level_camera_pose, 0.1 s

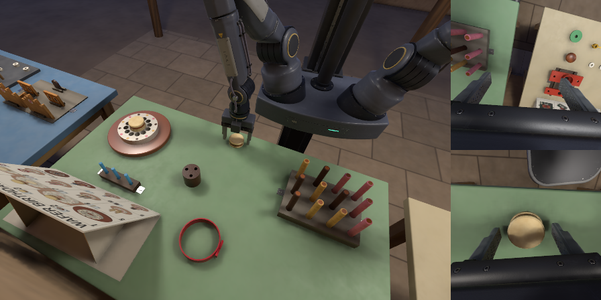R 61 634 565, 0 100 0, 96 0 -28, 82. L 582 355 230, 0 100 0, 96 0 -28, 110. Base. Camera 659, 2 78 62, 100 -3 0
R515658391500600500596500472082 L646589308500600500596500472110 B500500500

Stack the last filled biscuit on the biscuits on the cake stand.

R515659391500600500596500472082
